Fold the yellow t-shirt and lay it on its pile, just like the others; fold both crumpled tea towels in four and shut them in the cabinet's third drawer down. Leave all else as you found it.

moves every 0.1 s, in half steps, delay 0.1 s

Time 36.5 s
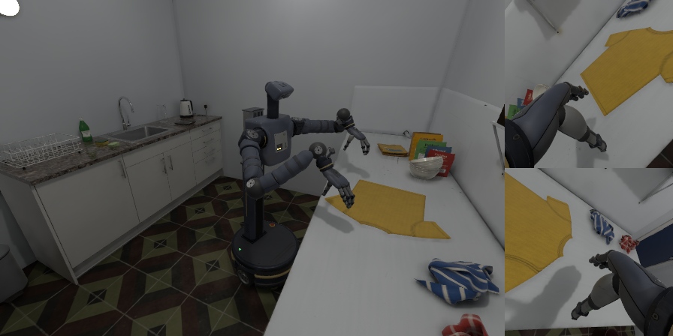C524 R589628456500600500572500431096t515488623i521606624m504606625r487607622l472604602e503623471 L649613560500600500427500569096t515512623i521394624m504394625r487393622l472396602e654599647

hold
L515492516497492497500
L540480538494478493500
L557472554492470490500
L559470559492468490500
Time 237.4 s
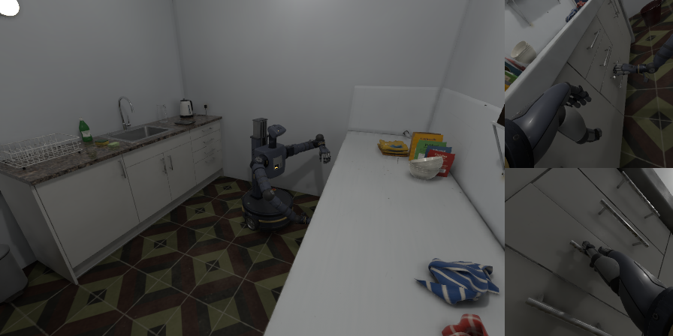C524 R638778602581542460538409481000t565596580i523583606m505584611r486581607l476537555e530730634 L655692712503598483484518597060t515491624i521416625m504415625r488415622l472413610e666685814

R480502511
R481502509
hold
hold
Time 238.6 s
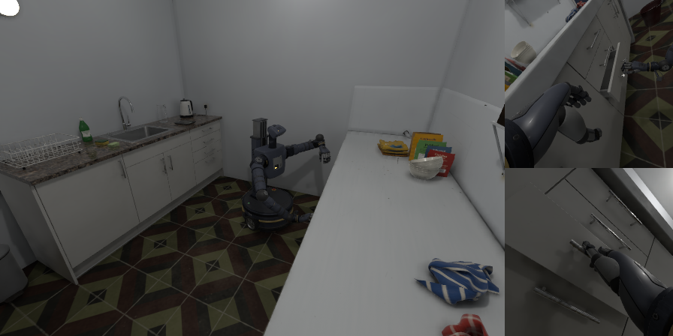C524 R622778610582541459537409482000t565596580i523582605m505584611r486580606l476537555e515728630 L655692712503598483484518597060t515491624i521416625m504415625r488415622l472413610e666685814

R452502524
R453502523
R453502523
R453502523e468492499
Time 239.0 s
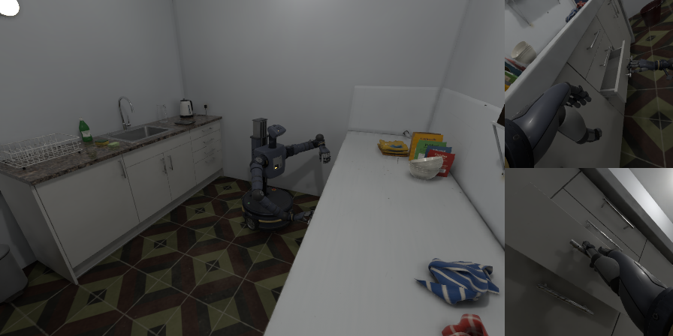C524 R613778614582541459537409482000t565596580i523582605m505584611r486580606l476537555e507727629 L655692712503598483484518597060t515491624i521416625m504415625r488415622l472413610e666685814

R452502524
R452502524
R452502524
R453502523
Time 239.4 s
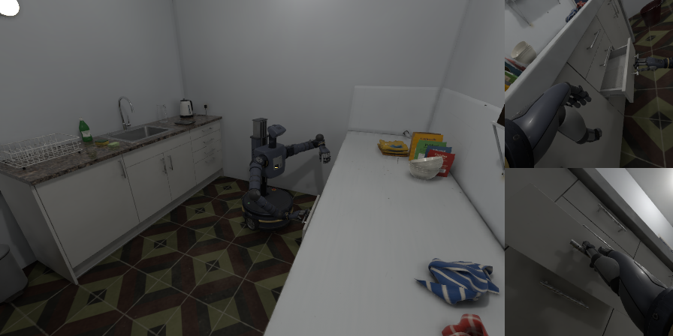C524 R603778619582541459537409482000t565596580i523582605m505584611r486580606l476537555e500726629 L655692712503598483484518597060t515491624i521416625m504415625r488415622l472413610e666685814

R453502523
R453502523
R452502524e473492501
R452502524
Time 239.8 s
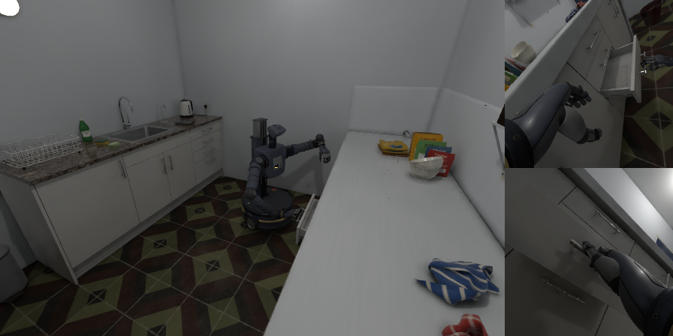C524 R595778623582541459537409482000t565596580i523582605m505584611r486580606l476537555e495725630 L655692712503598483484518597060t515491624i521416625m504415625r488415622l472413610e666685814

R454502523
R454502523
R453502523
R452502524
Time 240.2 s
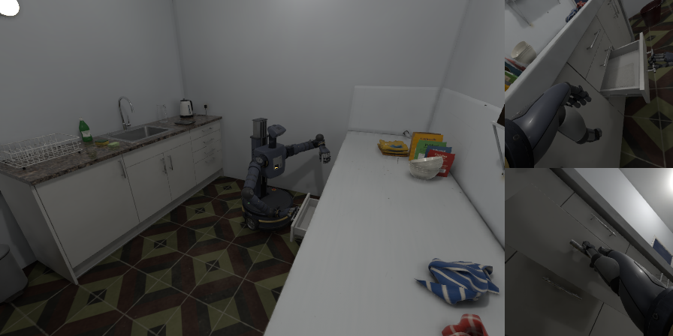C524 R585778628582541459537409482000t565596580i523582605m505584611r486580606l476537555e487723631 L655692712503598483484518597060t515491624i521416625m504415625r488415622l472413610e666685814

R454502523
R463502519
R475502513
R481502509
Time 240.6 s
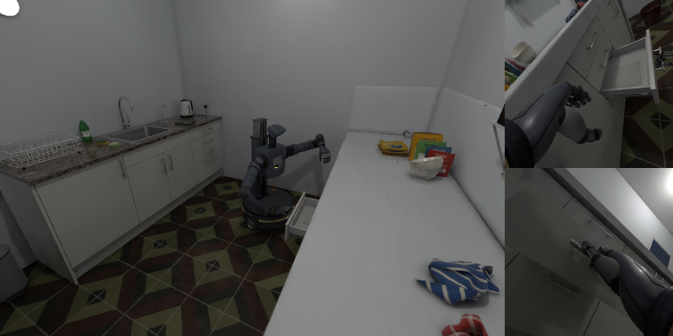C524 R578778632582541459537409482000t565596580i523582605m505584611r486580606l476537555e482722632 L655692712503598483484518597060t515491624i521416625m504415625r488415622l472413610e666685814

R481502509i500499500
R480502511
R481502509
R481502509
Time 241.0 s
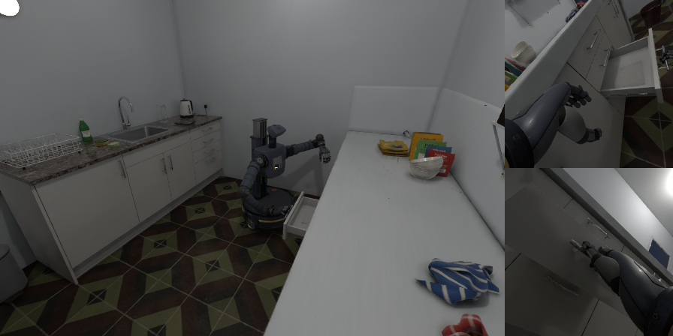C524 R575779634582541459537409482000t565596580i523582605m505584611r486580606l476537555e480722633 L655692712503598483484518597060t515491624i521416625m504415625r488415622l472413610e666685814

R482502510
hold
R494502504
hold
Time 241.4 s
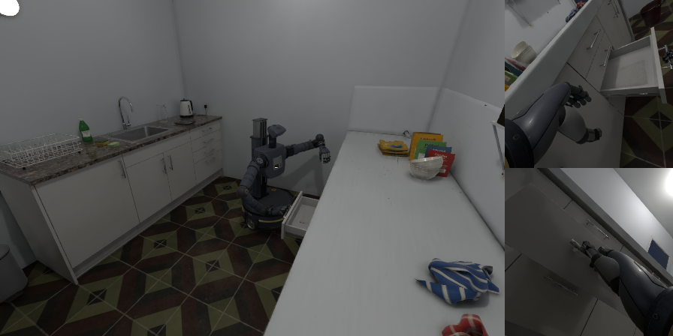C524 R573779635582541459537409482000t565596580i523582605m505584611r486581606l476537555e479722633 L655692712503598483484518597060t515491624i521416625m504415625r488415622l472413610e666685814

hold
R489502504
R483502508e498496499
R480502511
R481500509
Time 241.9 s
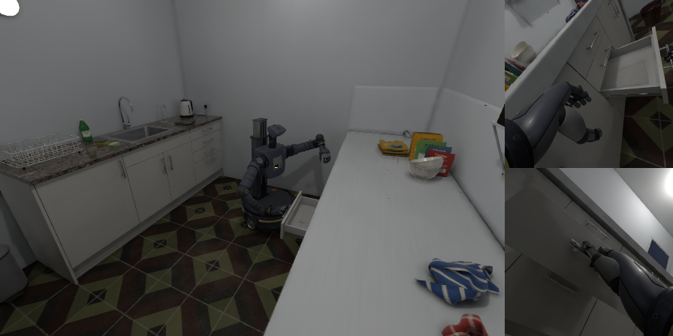C524 R570779636582541459537409482000t565596580i523582606m505584611r486581606l476537555e479721633 L655692712503598483484518597060t515491624i521416625m504415625r488415622l472413610e666685814

R482500510
R483502508
R489502506
hold
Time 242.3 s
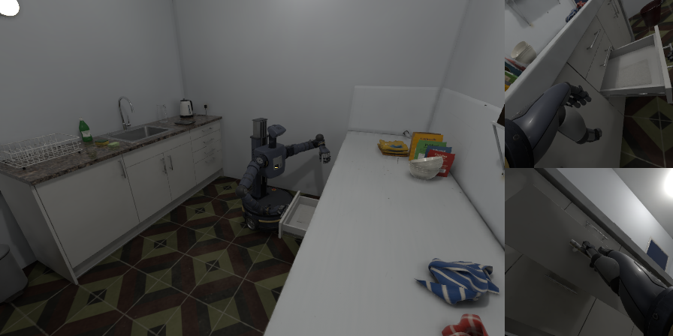C524 R568779637582541459537409482000t565596580i523582606m505584611r486581606l476537555e477720633 L655692712503598483484518597060t515491624i521416625m504415625r488415622l472413610e666685814

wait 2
R491500505
R485502509
R481502509
R481502509
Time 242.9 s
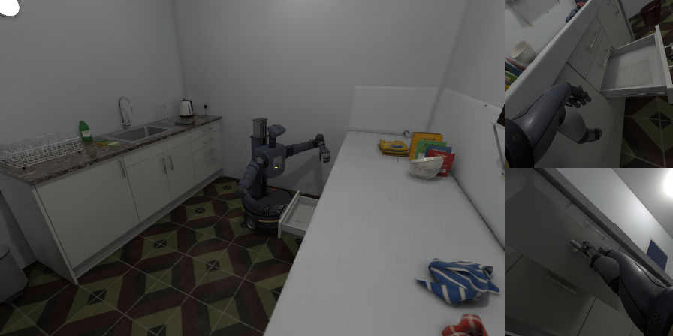C524 R566779638582541459537409482000t565596580i523582606m505584611r486581606l476537555e476720634 L655692712503598483484518597060t515491624i521416625m504415625r488415622l472413610e666685814

R482502510
R485502509
R489502506
hold
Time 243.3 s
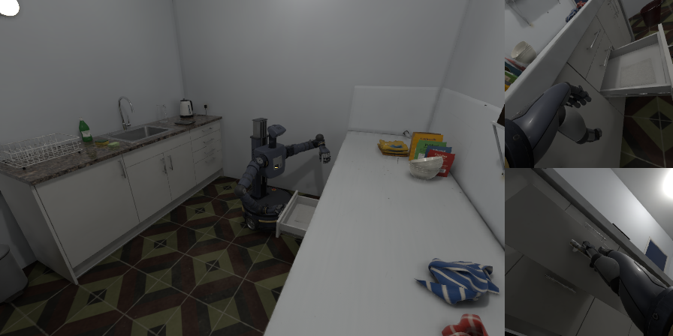C524 R563779639582541459537409482000t565596580i523582606m505584611r486581606l476537555e474720634 L655692712503598483484518597060t515491624i521416625m504415625r488415622l472413610e666685814

hold
hold
R491500505
R486500507
R482502510
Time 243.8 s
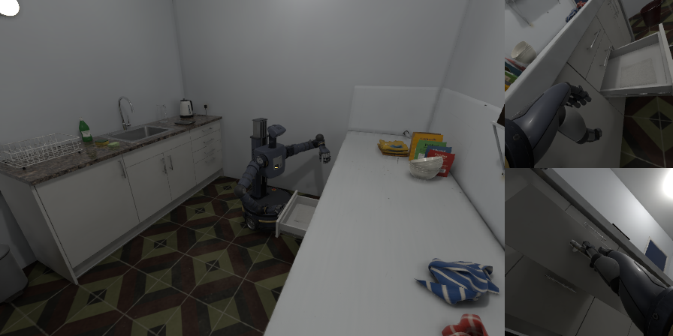C524 R563778640582541459537409482000t565596580i523582606m505584611r486581606l476537555e474719635 L655692712503598483484518597060t515491624i521416625m504415625r488415622l472413610e666685814

R482502510
R482502510
R483500508
R489500506
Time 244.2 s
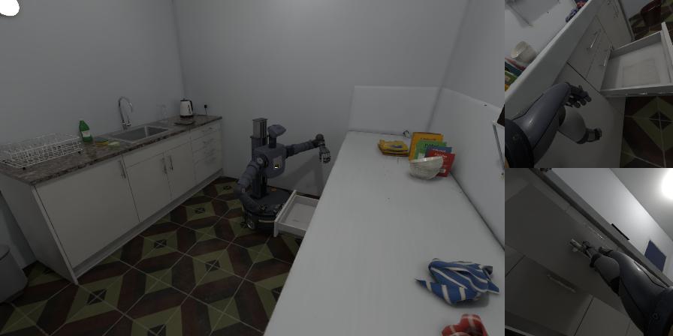C524 R559779641582541459537409482000t565596580i523582606m505584611r486581606l476537555e472719635 L655692712503598483484518597060t515491624i521416625m504415625r488415622l472413610e666685814

hold
hold
R492502503
R486502507i500499499
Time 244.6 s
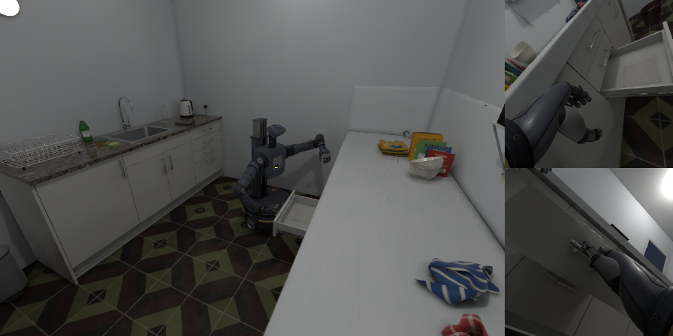C524 R558779642582541459537409482000t565596580i523582606m505584611r486581606l476537555e472719636 L655692712503598483484518597060t515491624i521416625m504415625r488415622l472413610e666685814

R483502508
R483500508
R485500509i500499500
R486502507
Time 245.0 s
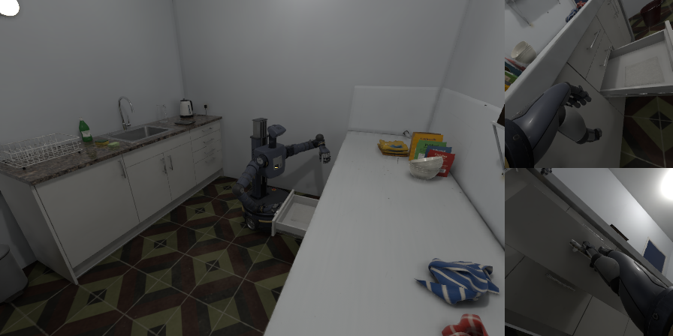C524 R556779643582541459537409482000t565596580i523582605m505584611r486581606l476537555e471719636 L655692712503598483484518597060t515491624i521416625m504415625r488415622l472413610e666685814

R489502504
hold
hold
hold
R503500499
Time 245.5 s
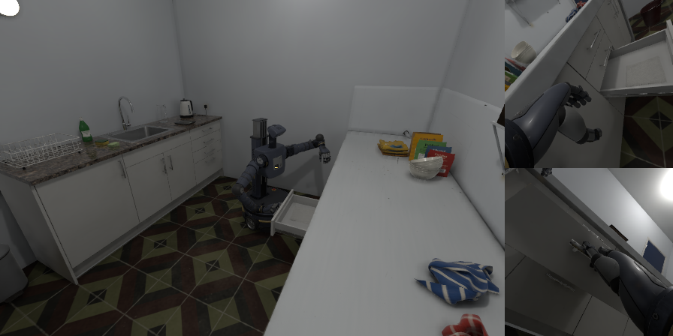C524 R555779643582541459537409482000t565596580i523582605m505584611r486581606l476537555e470718636 L655692712503598483484518597060t515491624i521416625m504415625r488415622l472413610e666685814

R506500496
R505492498
R503482499i500499500
R503476499
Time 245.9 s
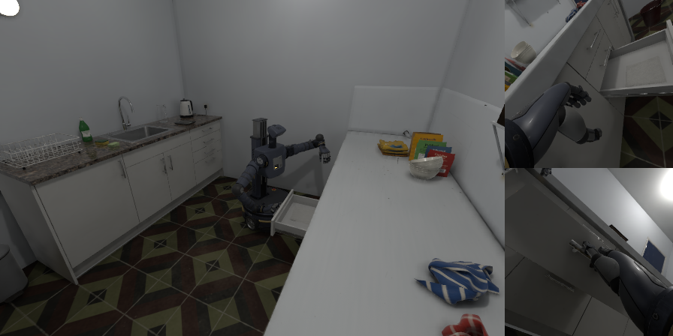C524 R555778643582541459537409482000t565596580i523581605m505584611r487579606l476537555e470718636 L655692712503598483484518597060t515491624i521416625m504415625r488415622l472413610e666685814

R501476498
R500478500
R500478500
R500478500
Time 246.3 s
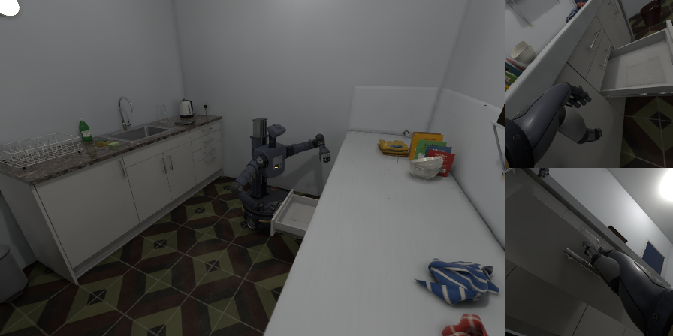C524 R556772643582541459536409482000t564596580i523581605m505584611r487579606l476537555e467714637 L655692712503598483484518597060t515491624i521416625m504415625r488415622l472413610e666685814

R500476500
R500466500
R497454501
R497448503
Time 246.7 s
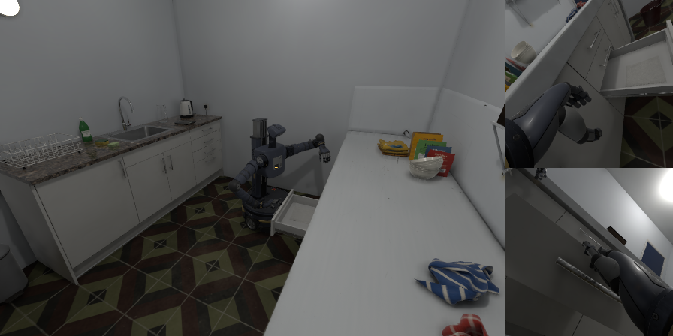C524 R555765643582541459536409482000t564596580i523581605m505584611r487579606l476537555e462709638 L655692712503598483484518597060t515491624i521416625m504415625r488415622l472413610e666685814

R497448503
R497448501
R501448498502500501500
R525450487505500509500
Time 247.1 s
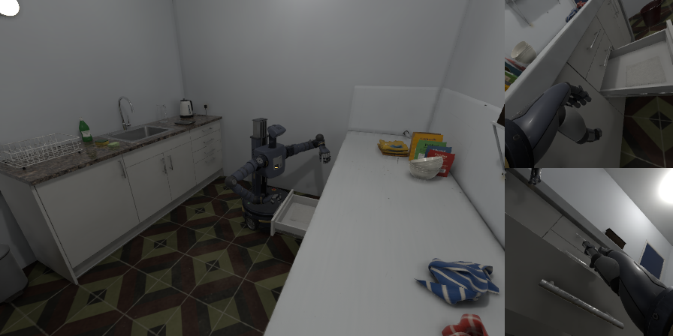C524 R555755643582541459537409482000t564596580i523581605m505584611r487579606l476537555e457703641 L655692712503598483484518597060t515491624i521416625m504415625r488415622l472413610e666685814

R551450475508502517500
R562450469511504520500
R562450469512504523500
R562450469512502523500
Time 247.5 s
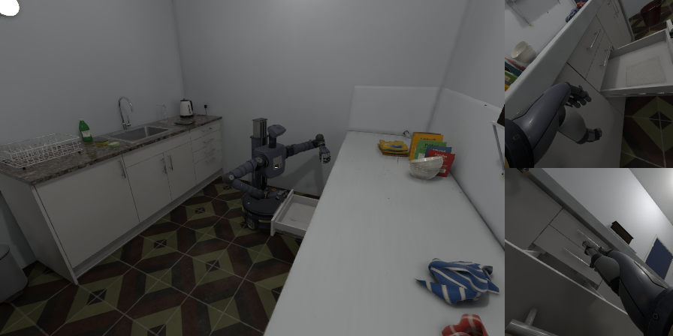C524 R567743637574555461549417474000t564596580i523581605m505584611r487579606l476537555e453697644 L655692712503598483484518597060t515491624i521416625m504415625r488415622l472413610e666685814

R560450470512502523500
R548452471512504521500
R536452473512504521500
R530452472514504522500
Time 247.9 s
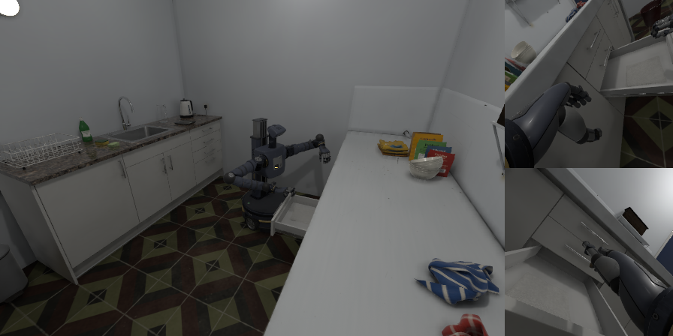C524 R576735632564568465560427467000t564596580i523581605m505584611r487579606l476537555e455696642 L655692712503598483484518597060t515491624i521416625m504415625r488415622l472413610e666685814

R528452473514504522500
R528452473513504524500
R530450472515504524500
R534446467516504527500e555472461 Le498500499
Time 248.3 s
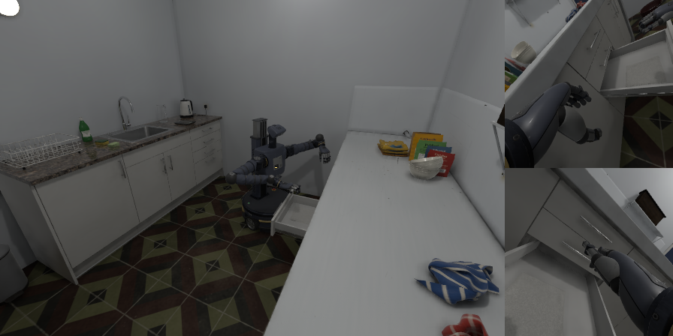C524 R583723625549583472571444457000t564596580i523581605m505584611r487579606l476537555e462693636 L655692712503598483484518597060t515491624i521416625m504415625r488415622l472413610e666685814

R537442466517504530500
R538438464517504530500
R540438465519504531500
R540438465519506531500
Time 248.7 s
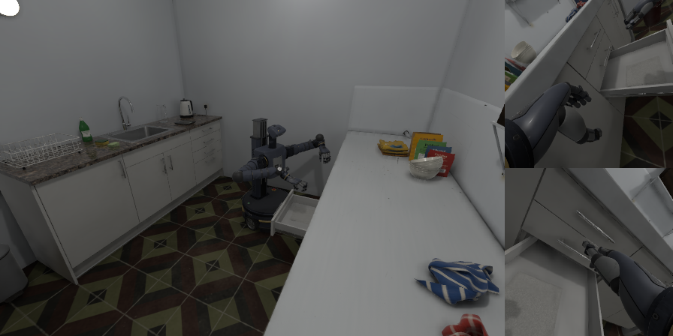C524 R590711618528594483580467449000t564596580i523581605m505584611r487579606l476537555e477684628 L655692712503598483484518597060t515491624i521416625m504415625r488415622l472413610e666685814

R531452475513504524500
R514478489506502511500
hold
R498500499
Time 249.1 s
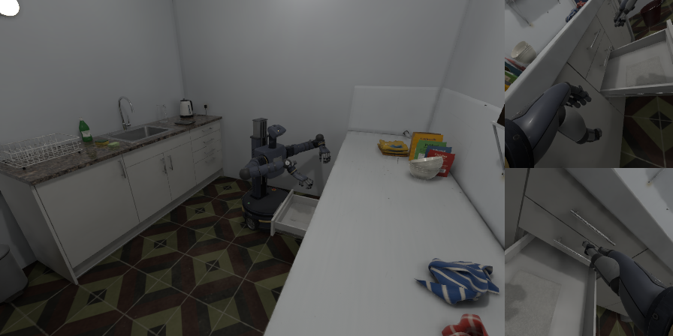C524 R594704614517598488582479446000t564596580i523581605m505584611r487579606l476537555e487679626 L655692712503598483484518597060t515491624i521416625m504415625r488415622l472413610e666685814

hold
Rt502497501i500501502
Rt511479513i499506511m500503503r500501502l500500501
Rt507448532i499519517m500506507r500507508l501496515
Rt480421542i498522515m500517512r501518513l499506541
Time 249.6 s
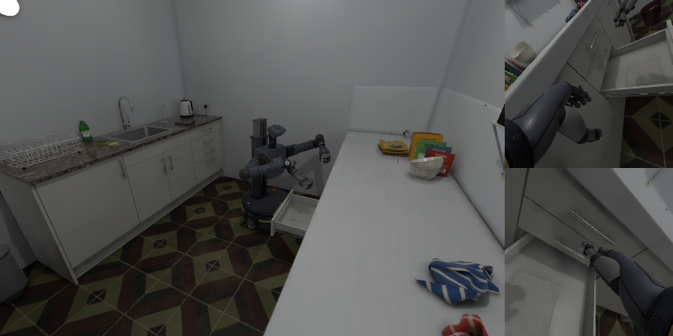C524 R594704614517598488581479446000t571585587i523585613m505586613r487580607l476537555e486679626 L655692712503598483484518597060t515491624i521416625m504415625r488415622l472413610e666685814

Rt443414531i499517507m499517511r501521512l496541552
Rt447444515i499508501m499511506r501517507l496566534
Rt469469500i499500501m500504502l500557508
Rt487487497i500499501m500503501r500503501l499532493
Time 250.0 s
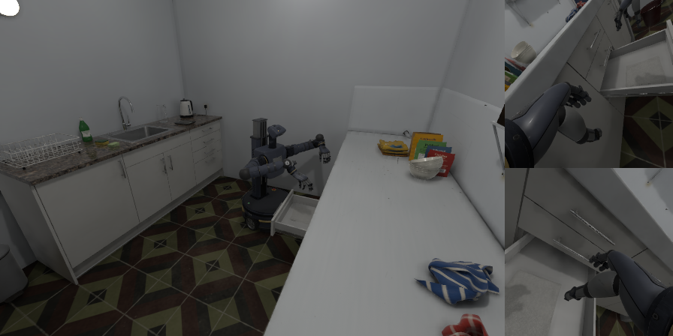C524 R594705614517598488581479446090t529501626i522607624m504604625r487602621l473571610e486679626 L655692712503598483484518597060t515491624i521416625m504415625r488415622l472413610e666685814

Rm500502500r500503500l500513495
hold
R500498500 L500498500
R500494500t499499500e500494500 L500494500e500492500
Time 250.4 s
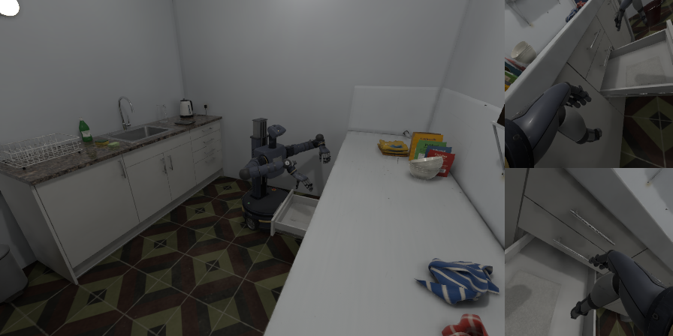C524 R594705614517598488581479446096t516488623i521604625m504606625r487606622l472603603e486679626 L655692712503598483484518597060t515491624i521416625m504415625r488415622l472413610e666685814

R500486500i500502499e500486500 L500488500e500486500
R500480500e500480500 L500480500e500480500
R500474500e500474500 L500474500e500474500
R500468500e500468500 L500468500e500468500
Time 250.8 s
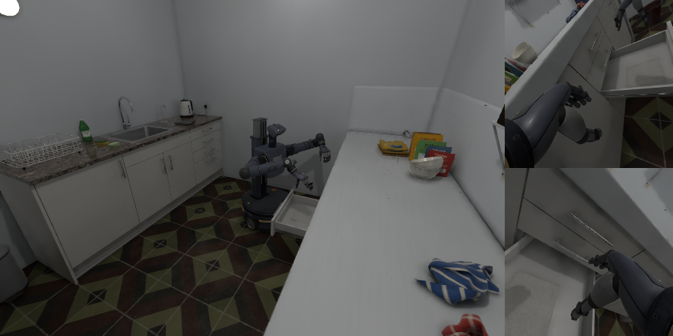C524 R594701614517598488581479446096t515487623i521602625m504606625r487607622l472602603e486675626 L655689712503598483484518597060t515491624i521416625m504415625r488415622l472413610e666680814

R499462502e500464500 L500462500e501464498
R499458502e500462500 L500456500e501462498
R500454500e502460501 L500454500e502460496
R500458500e500462500 L499460502e501464498
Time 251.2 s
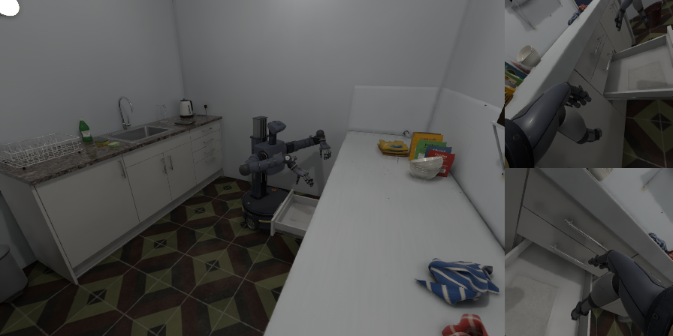C524 R594692615517598488581479446096t515487623i521602626m504606625r487607622l472603603e487667626 L655680712503598482484518597060t515491624i521416625m504415625r488415622l472413610e666672813

R500464500e500464500 L498464499e500464500
R500468500e500468500 L498468499e500466500
R500468500e500468500 L500468500e500468500
R500468500e500468500 L500468500e500468500
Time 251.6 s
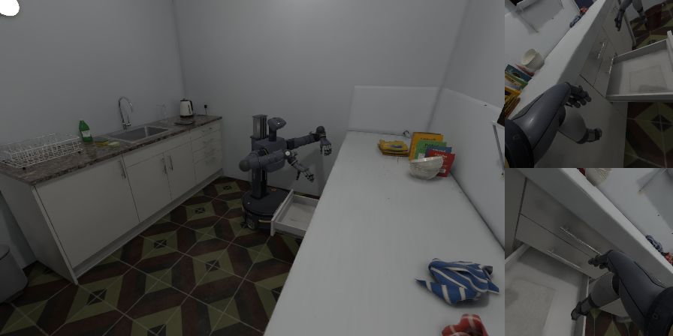C524 R594684614517598488581479446096t515487623i521602626m504606625r487607622l472603603e487660626 L655672712503598483484518597060t515491624i521416625m504415625r488415622l472413610e666665813

R500468500e500468500 L500466500e500468500
R500470500e498470499 L500468500e500468500
R500464500e500464500 L500464500e500464500
R500462500e500462500 L500464500e500464500
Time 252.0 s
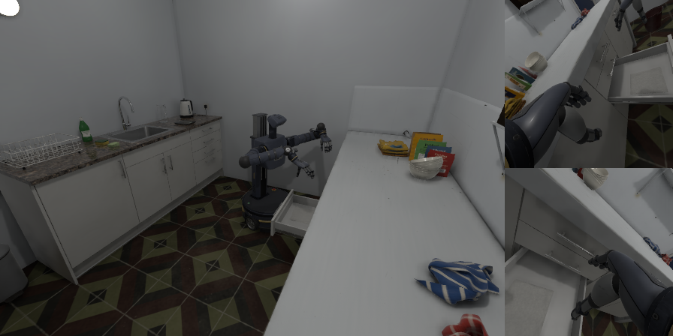C524 R594678614517598488581479446096t515487623i521602626m504606625r487607622l472603603e487652626 L655665712503598483484518597060t515491624i521416625m504415625r488415622l472413610e666657813

R500466500e498464499 L499466502e499466502
R500464500e498462499 L500464500e500462500
R500458500e498458499 L500458500e500456500
R499454502e500456500 L500454500e500454500
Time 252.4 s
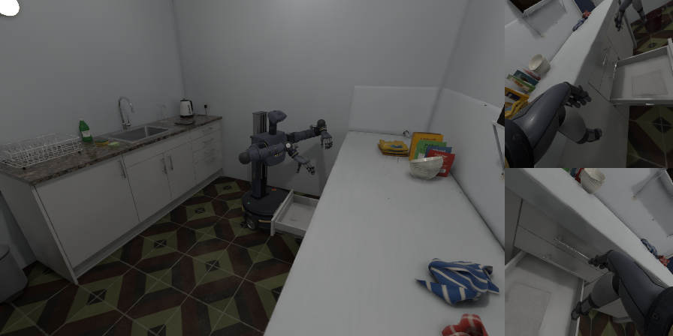C524 R594669614517598488581479446096t515487623i521602626m504606625r487607622l472603603e487644626 L655657712503598483484518597060t515491624i521416625m504415625r488415622l472413610e666649813

R499456502e500456500 L500456500e500456500
R500454500e500456500 L500456500e500456500
R501454498e500456500 L500454500e500456500
R500456500e500458500 L500456500e500458500
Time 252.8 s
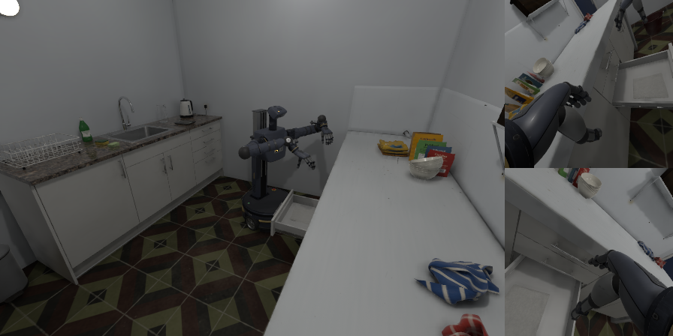C524 R594659615517598488581479446096t515487623i521602625m504606625r487607622l472603603e487634626 L655647712503598483484518597060t515491624i521416625m504415625r488415622l472413610e666639813

R500460500e498460499 L500460500e500460500
R500460500e497458501 L500460500e499458502
R500464500e497462501 L499464502e499462502
R500464500e500466500 L499464502e500466500
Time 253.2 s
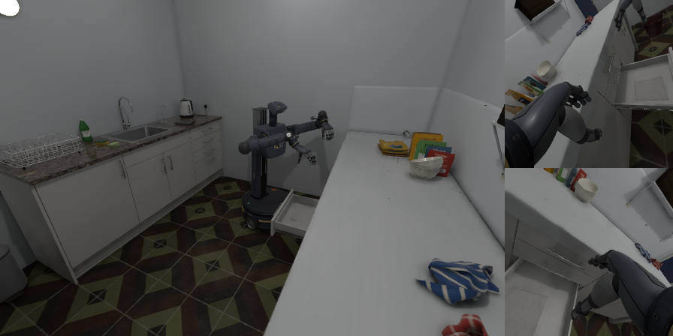C524 R594650614517598488581479446096t515487623i521602625m504606625r487607622l472603603e487625626 L655638712503598483484518597060t515491624i521416625m504415625r488415622l472413610e666631813

R500466500e500466500 L500464500e500466500
R500468500e498468499 L500468500e500466500
R499462502e498462499 L500462500e500462500
R499456502e500458500 L500456500e501456498
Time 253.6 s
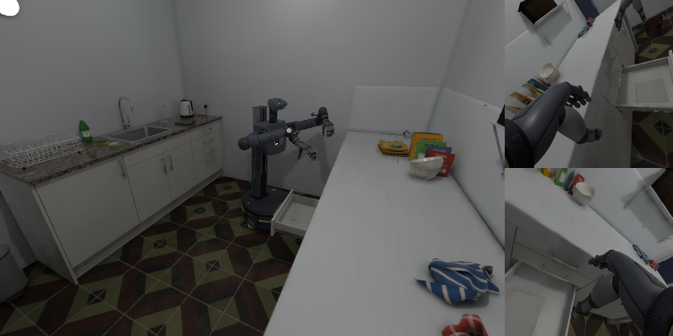C524 R594643614517598488581479446096t515488623i521602625m504606625r487607622l472603603e487618626 L655631712503598483484518597060t515491624i521416625m504415625r488415622l472413610e666623813

R498456499e500458500 L500458500e500458500
R500458500e500458500 L500458500e500458500
R500458500e500458500 L500458500e500458500
R500456500e500458500 L500458500e500458500
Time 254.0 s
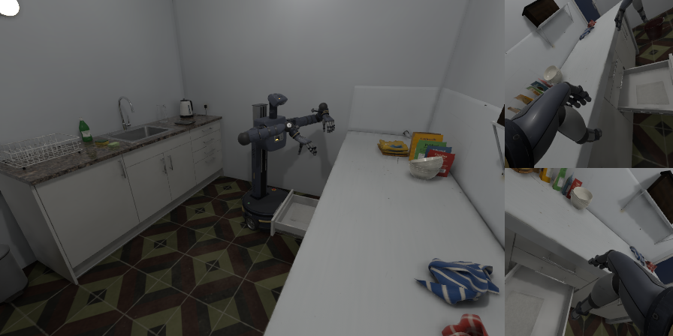C524 R594634615517598488581479446096t515488623i521602625m504606625r487607622l472603603e487609626 L655621712503598483484518597060t515491624i521416625m504415625r488415622l472413610e666614813

R500458500e500458500 L498458499e500458500
R500460500e500458500 L500458500e500460500
R500458500e500458500 L500458500e500458500
R500458500e500458500 L500458500e500458500
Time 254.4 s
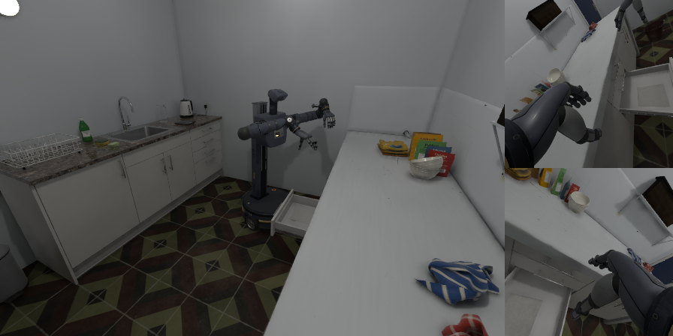C524 R594626615517598488581479446096t515488623i521602625m504606625r487607622l472603603e487602626 L655613712503598483484518597060t515491624i521416625m504415625r488415622l472413610e666607813

R500458500e500460500 L499458502e500458500
R500458500e500458500 L499460502e500458500
R500458500e498456499 L500458500e500456500
R500456500e497456501 L500456500e500456500
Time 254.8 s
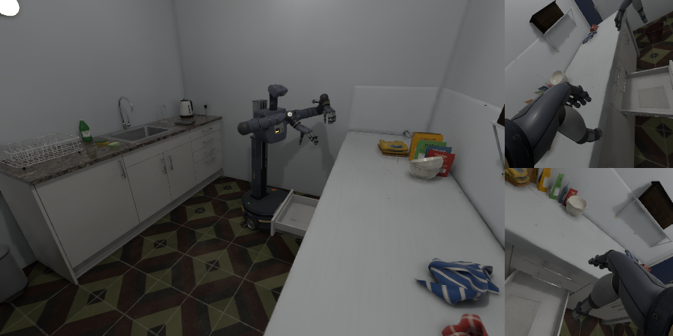C524 R594616614517598488581479446096t515488623i521602625m504606625r487607622l472603603e487590626 L655603712503598483484518597060t515491624i521416625m504415625r488415622l472413610e666595813

R500460500e499460502 L500458500e501458498
R500464500e500466500 L500464500e500464500
R500472500e498468499 L500472500e499466502
R500478500e496470500 L500478500e499468506
